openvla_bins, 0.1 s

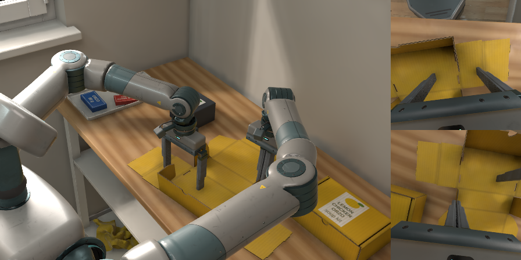R 190 144 1470, -10 85 52, -72 -42 55, 2. L -36 133 1548, -3 81 59, -73 -42 54, 128. Base. Camera 1034, 3 -81 -59

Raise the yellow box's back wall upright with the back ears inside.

126 127 124 129 128 128 6 128 128 128 128 128 128 255 128 128 128
